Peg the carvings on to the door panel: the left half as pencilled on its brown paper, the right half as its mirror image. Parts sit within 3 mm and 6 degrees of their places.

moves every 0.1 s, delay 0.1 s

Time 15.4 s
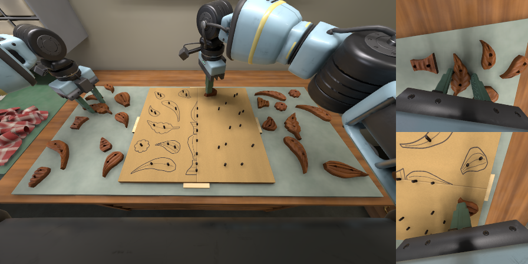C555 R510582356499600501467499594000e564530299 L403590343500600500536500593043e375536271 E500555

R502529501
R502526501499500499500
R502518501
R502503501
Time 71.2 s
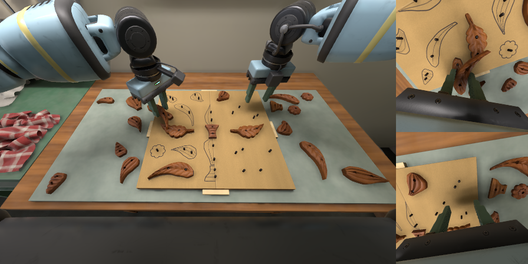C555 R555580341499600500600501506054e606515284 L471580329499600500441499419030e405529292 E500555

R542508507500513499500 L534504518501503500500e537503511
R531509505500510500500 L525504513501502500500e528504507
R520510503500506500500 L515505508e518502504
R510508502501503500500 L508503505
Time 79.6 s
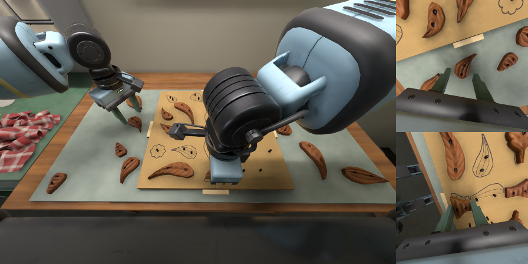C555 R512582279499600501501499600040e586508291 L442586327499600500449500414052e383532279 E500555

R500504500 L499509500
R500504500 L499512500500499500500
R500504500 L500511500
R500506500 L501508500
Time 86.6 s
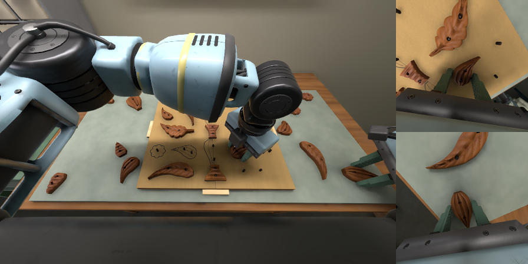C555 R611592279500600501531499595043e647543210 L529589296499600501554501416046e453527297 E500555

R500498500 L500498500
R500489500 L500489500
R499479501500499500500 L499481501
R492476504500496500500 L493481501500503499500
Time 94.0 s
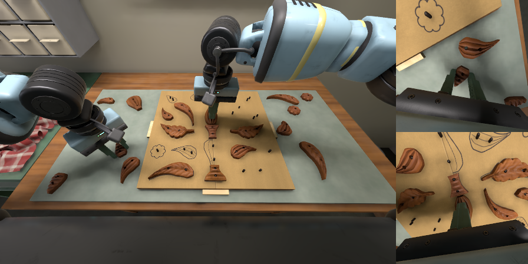C555 R512581324500600501400500505000e584524296 L440592297500600500436500423030e370536265 E500555

hold
hold
R507499499500503500540 L499490501
R516498498500507500540 L500480502
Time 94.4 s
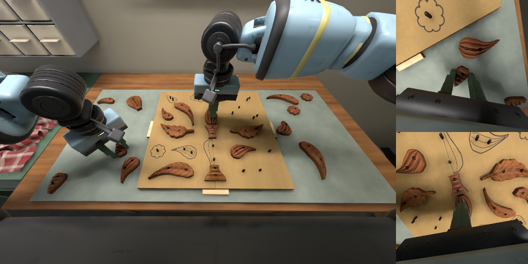C555 R512580324500600501400499505000e584523295 L440592297500600500436500423030e370536265 E500555

R528499497500512500540 L505476508500499501500
R537500496499516500539 L511479517
R545500496499518500500e539497483 L518486529500497500500
R548500495500520500500 L524492539500496500500
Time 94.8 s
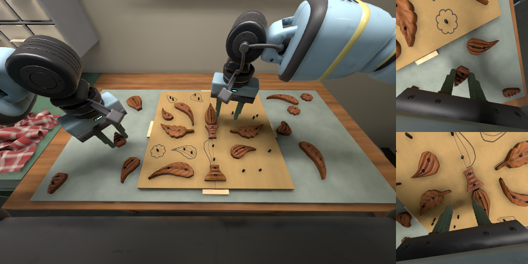C555 R526580323499600500403499525054e594523292 L443582303499600500437499422030e373532268 E500555

R549500494500521500500 L529496547500496500500
R550501495500521500500 L532499551500496500500e539497533
R550500495500521500500 L533500554501495500500e543496531
R549500494500520500500 L533500553501495500500e546497528
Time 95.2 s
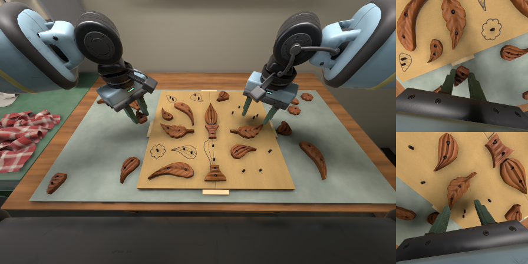C555 R548580320499600501417499555057e613523282 L456580324499600499443498418030e388530282 E500555

R548501495500520500500 L532501552501496500500
R545504495499519499500 L529503548501496500500
R537507496499515499500 L524504540501496500500
R527510497500511500500e515505482 L518505531501497499500
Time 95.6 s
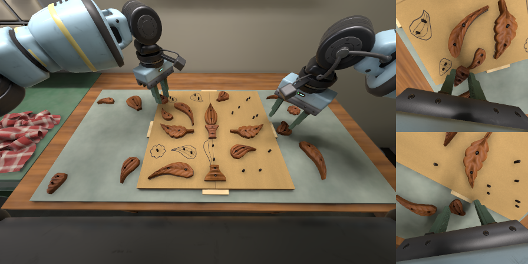C555 R568581318500600501436499577057e626526269 L469581345499600499448498414030e409530294 E500555

R516510498500507500500e509503489 L511505519
R509509499500504500500e504503495 L505504510501499500500
R504506500 L502502505
L500503501
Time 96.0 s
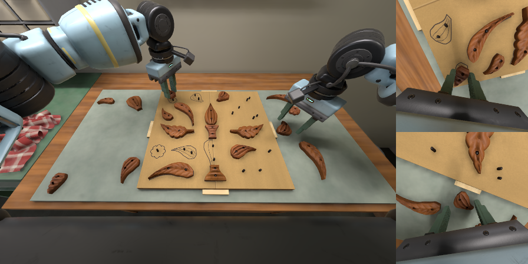C555 R575585317499600501444499583057e631528264 L473583353499600500450499413030e420531297 E500555

R499501500 L500501500
hold
hold
hold
R500504500 L500501500
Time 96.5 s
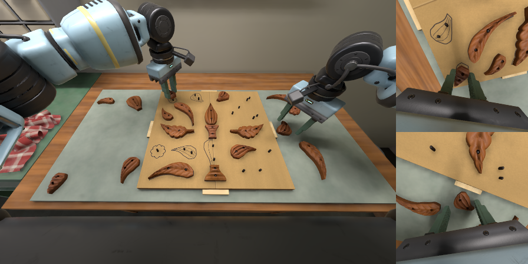C555 R575586317499600501444499583057e631528264 L473583353499600500450500413030e420532297 E500555

R499509500 L499502500
R499511500 L499504500
R500511500 L500505500
R500509499500499500500 L500506500
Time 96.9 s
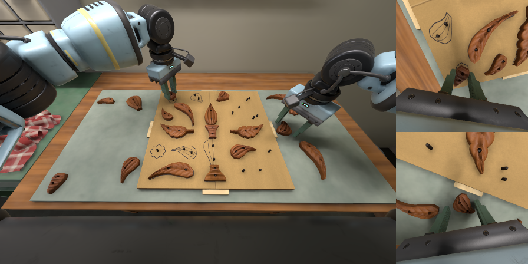C555 R575589317499600501444499583057e631529264 L473584353499600500450500413030e420532297 E500555

R500506500 L500508500
R500503500 L500512500
R500502500500500500460 L500516500
R500501500500500500460 L500518500
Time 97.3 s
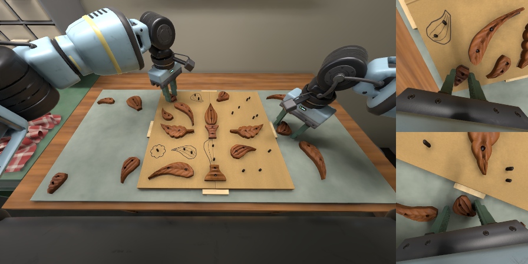C555 R575592317499600501443499582057e631531264 L473588353499600500450500413030e420534298 E500555

R501500501500500500460 L500520500
R500501502500500500490 L500521500
R500501502499500500490 L499519500
R500501502499500500490 L499511500
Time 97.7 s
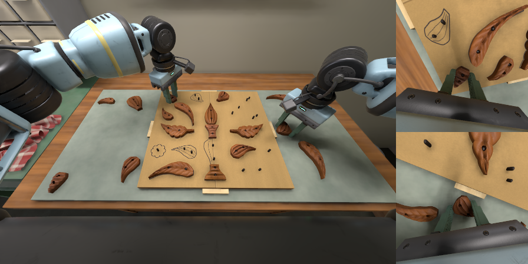C555 R575592318499600501443499582042e631531265 L473589354500600501450500414030e420536298 E500555

L499503500e501497501
L499502500
hold
hold
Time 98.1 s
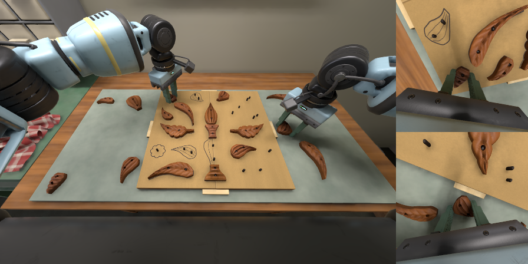C555 R575591317499600501443499582042e631530264 L473589353500600500450500413030e420534297 E500555

R500501500
hold
hold
L499502500500500500510
L499502500500500500508
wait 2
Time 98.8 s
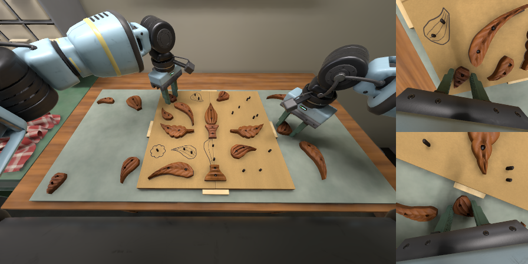C555 R575591317499600501443499582042e631530264 L473589353500600500450500413038e420534297 E500555

R500495500500500500500 L500495500
R500484500 L500485500
R495476502500504500500e496488503 L498479500500501500500
R488476506500509500500e491486509 L494483500500502500500
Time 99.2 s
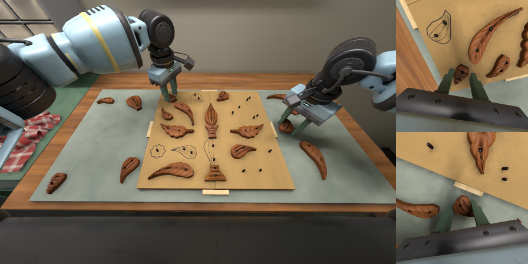C555 R575587317499600501444499583042e631530264 L473585353500600500450500413038e420533297 E500555

R477482512500517500500e483489519 L488489501500503500531
R467490518500525500500e476490526 L483495501499504500500
R458494522500532500500 L479496501500506500500
R452498524500537500500 L475499500500507500500
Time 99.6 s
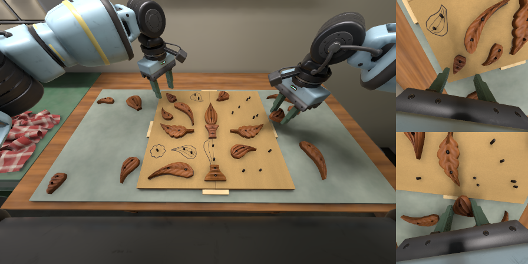C555 R563580323499600501472499596042e624524271 L467580353500600500445500416065e416530296 E500555

R449500526500540500500 L474500500500507500500
R448500527500540500500 L474500501500506500500
R448500527501540500500e448492528 L474500501500506500500
R449500526501540500500 L474500501500507500500
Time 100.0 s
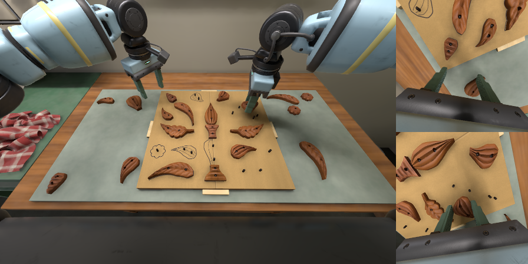C555 R540580335500600500531500595042e605522287 L456580353500600500437500422069e408531294 E500555

R449499526501540500500 L473500500500507500500e484496493
R449501526500540500500 L474501500500507500500e484496492
R450501526501539500500 L475501501500507500500e486500493
R452502525501538500500 L475503500500506501500
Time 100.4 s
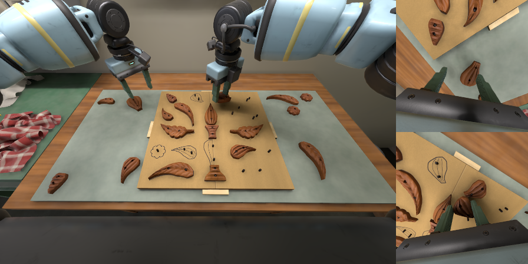C555 R517580346500600500580500559042e580521296 L444581353500600500429500430069e401531291 E500555

R458502522501533500500 L478504500500505501500
R467504518501527500500 L483508500500505500500
R477504513501519500500 L489510501
R488504507500510500500 L494510501500501500500
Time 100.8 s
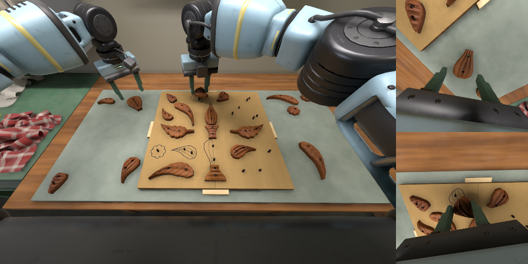C555 R500581355500600500599500517042e554524298 L435584353499600500424499436069e396532288 E500555

R495503504500505500500 L497508500500501500500
R499503502 L499504500
L500501500
hold
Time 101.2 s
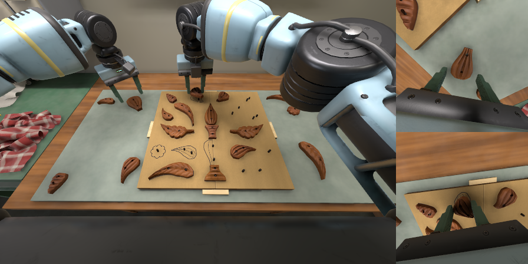C555 R498583356500600500599500510042e547527297 L434586353499600500423499436069e395534287 E500555

hold
R500501501500498500500 L500505500
R500503502500497500500 L500509500500501500500
L500511500
R500502501500499500500 L500511500
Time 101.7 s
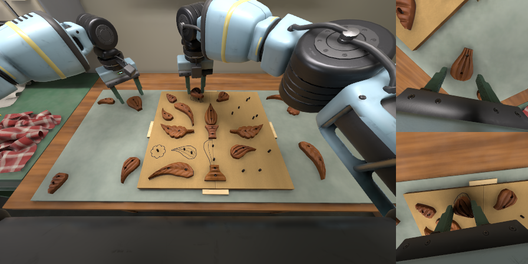C555 R498583357500600500599500512042e547527297 L434588354499600500422499437069e395535288 E500555

R500503501 L500509500
R499504500 L500506500
R500505500 L500503500
R500508500 L500501500500500500460
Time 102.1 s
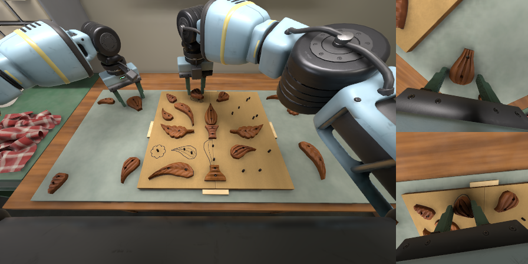C555 R498585357500600500599500513042e546528297 L434592353499600500422499437069e395537287 E500555

R500513500 L500501500500500500460
R500520500 L500501501500500500460
R500525499 L500501501500500500490
R500530499 L500501502500500500490
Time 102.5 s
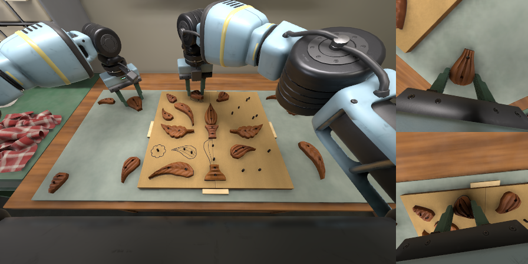C555 R498586358499600501599500513042e546529298 L434593354499600500422499437055e394538288 E500555

R500527499 L500502502500500500490
R500518499
R500511499
R500504499
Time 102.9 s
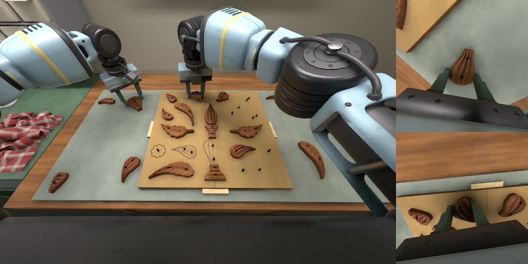C555 R498589358500600501599500513042e546531298 L434593354500600500422500437055e394538288 E500555

R500502499
L500501501
hold
hold
R500502499499500500510
R500502499499500500508
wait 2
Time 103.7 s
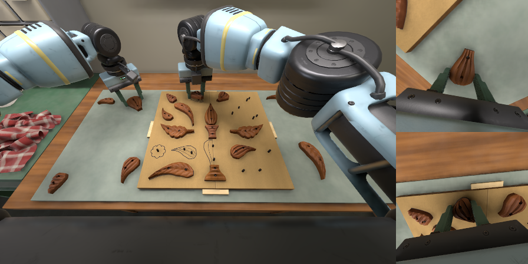C555 R498589357500600501599500513042e547531298 L434593354499600500422500437055e394537288 E500555

hold
hold
R501492500
R501475501500500500500
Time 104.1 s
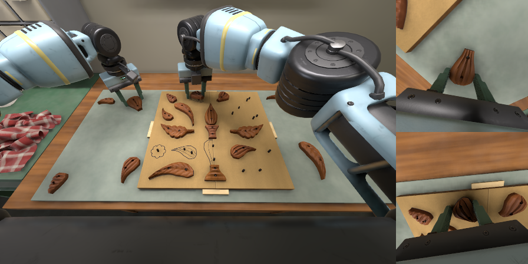C555 R497589357500600501599500513050e547531298 L434593354500600500422500437055e394537288 E500555

R502470497
R507484490
R509496488499500500460
R507500490499500500460
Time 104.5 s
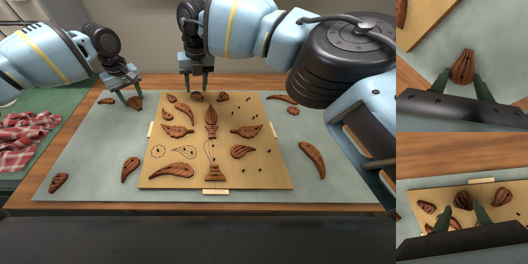C555 R499580355500600501599500513050e551525298 L434593354500600500422500437055e394537288 E500555

R503501493500500500460
R501502497
R501503500
R500507501
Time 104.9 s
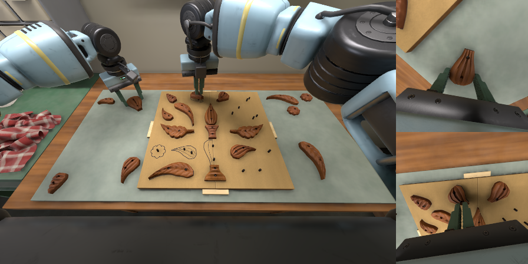C555 R501580352500600501599500513000e556523298 L434593354500600500422500437055e394537287 E500555

R500512500
R500518500
R500523500
R500532501
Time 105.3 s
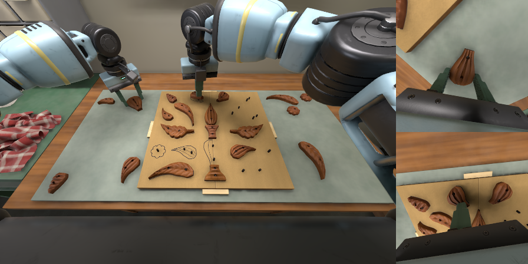C555 R501583352499600501599500513000e557525299 L434593354499600500422500437055e394538288 E500555

R500532503
R500528503 L499502503499500500500
R500520503
R499503504499500500505 L500503504500500500500
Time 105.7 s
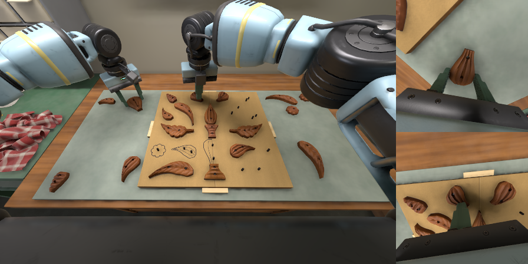C555 R501586353499600502599500513000e557527300 L434592354499600500422500437055e394538289 E500555

hold
hold
hold
hold
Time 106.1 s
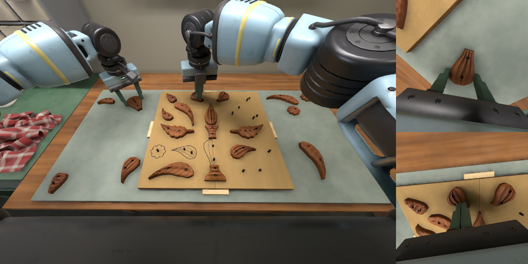C555 R501585352499600501599500513000e557526298 L434592354499600500422500437055e394537288 E500555

R500501501 L500490500
R501498500 L501479499
R509493499500497500500 L508475495500502500500
R520489498500494500540 L516479489500504500500
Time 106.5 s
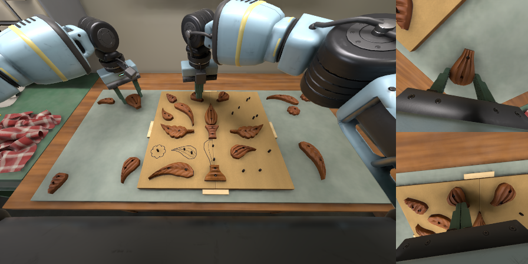C555 R501585352500600501599500513000e557526298 L434588353499600500422500437055e394536287 E500555

R534490496500491500540 L529485480500507500500
R546495494500488500540 L539491473500510500500e504494502
R555498494500486500528 L546497468499511500500e508494504
R560499493500484500500 L550499465499512500500
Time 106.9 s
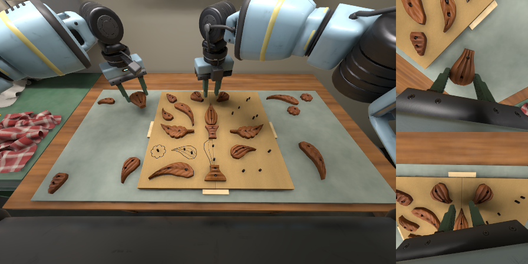C555 R515582350500600501596500526039e572523298 L446581345499600501416500445055e395532288 E500555

R562500492500483500500 L552500464500512500500
R562500492499483500500 L552501464500512499500
R562500492499483500500 L552500463499513499500e524499511
R561500492500483500500e543501477 L551500464499513500500e529496511
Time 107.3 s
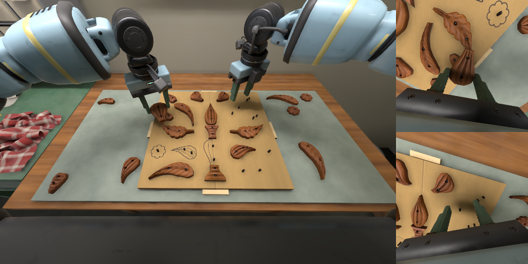C555 R542581347499600501587500550052e596522291 L469581330499600501408500462055e402532291 E500555

R561500492500483500500e539500476 L551500464500513500500e533496511
R561499493500483500500 L551500464500512500500e537499511
R559502493499484500500 L549501465499512500500e541500510
R555504493499485499500 L546502468499511500500e539498507
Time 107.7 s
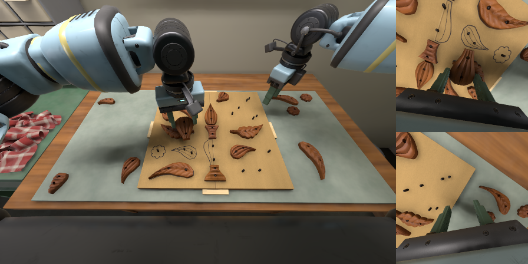C555 R569581344499600502571500571052e615523280 L492581314499600501402499481055e417531297 E500555

R545507494500488499500 L538503474500509499500
R534510496500491500500 L529505480500507499500
R521511497500494500500 L517505488500504500500
R511508499500497500500 L509503494500502500500
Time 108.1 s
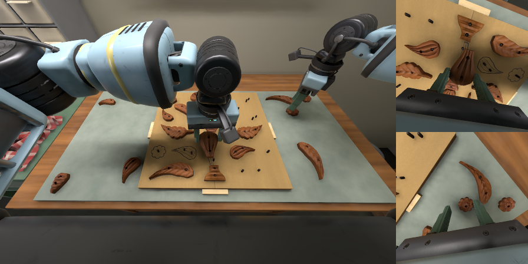C555 R590585342499600501556500583052e624527272 L509584302499600501400499495055e432532299 E500555

R503506500 L503503498
hold
R500501500
L500500500
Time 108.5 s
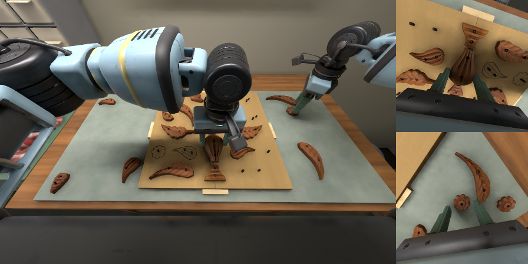C555 R593588341499600501554500584052e625528271 L511585301499600501400499497055e435533299 E500555

hold
hold
R500503500e501506500 L500501500500501500500e500504501
R500506500500499500500 L500502500
R500508499 L500503500
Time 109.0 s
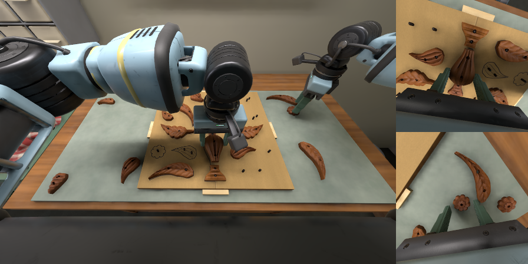C555 R593588341499600501554500584052e626527271 L511584300499600501400499498055e435531299 E500555

R499508500 L500502501
R500510500 L500506500
R500507500 L500508500
L500511500
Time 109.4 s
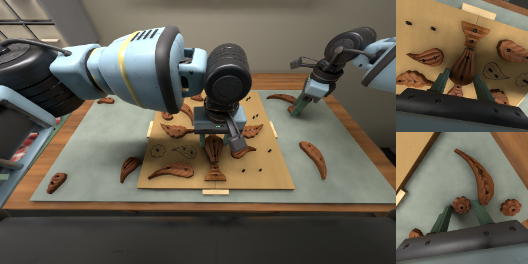C555 R593591341499600501553500585052e626529271 L512586300499600501400499498055e435533299 E500555

R500502500500500500460 L500514500
R500501500500500500460 L500515500
R500501500500500500460 L500516500
R500501501500500500490 L500516500
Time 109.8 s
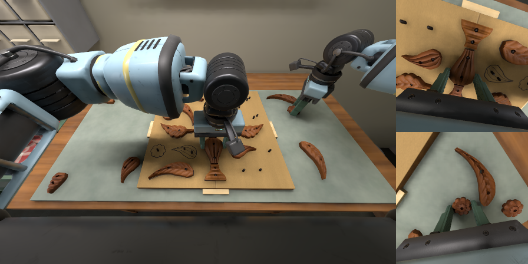C555 R593591341499600501553500585043e626530271 L512588301500600501400500498055e435535300 E500555

R501501502500500500490
R500501502500500500490 L500509500
R500501501 L500503500
L500502500
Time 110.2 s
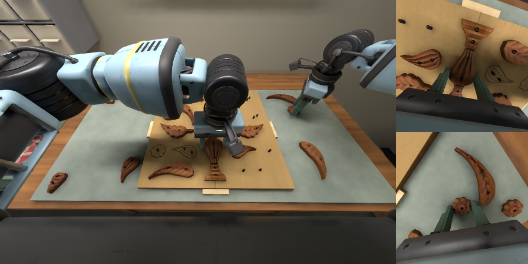C555 R593591341499600501553500585042e626530271 L512589301499600501400499498055e435535299 E500555

hold
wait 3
L500502500500500500510
L500502500500500500508
hold
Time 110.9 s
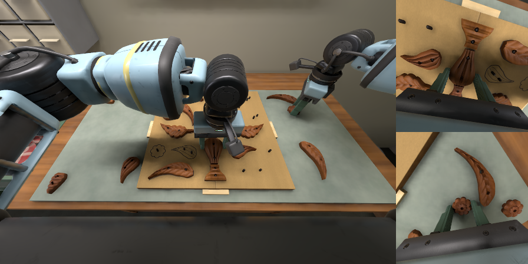C555 R593591341499600501553500585042e626530271 L511589300499600501400499498063e435535299 E500555

hold
R500495500 L500494500
R500484500 L500485500
R496476499500499500500 L496481499
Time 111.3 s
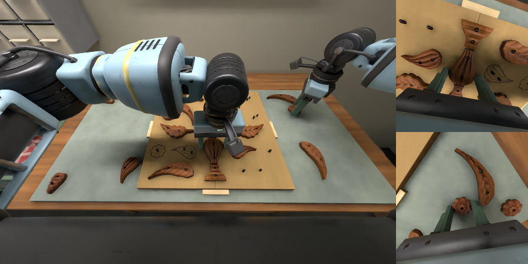C555 R593590341499600501553500585042e626530270 L511587300499600501400500498063e435535299 E500555

R488477496500497500500 L489484498
R475482491500495500500 L479488495500499500481e479493498
R463488487500492500500 L468494493500498500500e468493496
R453494483499489500500 L459497491499498500500
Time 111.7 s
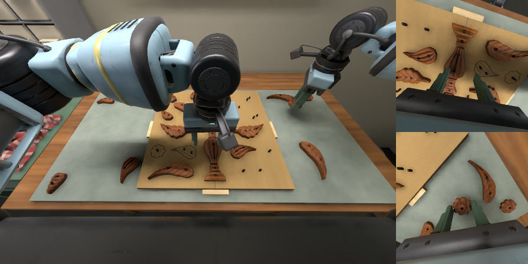C555 R585581338499600501548499588042e625526271 L505581299500600501400500497049e430531299 E500555

R446498480499488500500e487494512 L453499490499498500500
R443500479500488500500e483493515 L451500489500498500500
R443500479500487500500e480494517 L451500488500498501500
R444500479500487500500e476494519 L451500488500498501500
